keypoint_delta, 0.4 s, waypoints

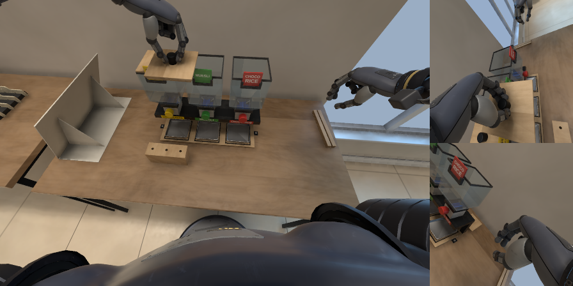R 348 323 342, -8 97 24, -32 -26 91, 14, tips 15 32 124, 24 61 125, 6 61 125, -10 40 66, -21 39 59. L -109 227 397, 0 100 -1, -91 0 -43, 15, tips 15 -30 124, 24 -60 126, 6 -61 125, -11 -43 56, -22 -41 51. Base. Camera 1405, 0 85 52, 100 0 0

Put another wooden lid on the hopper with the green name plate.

R501500500501501495498499504t500499500i500500500m500500500r500501500l500500500 L558505571513499508486499496t501488497i498508498m500504498r500500500l500500500 B500500500
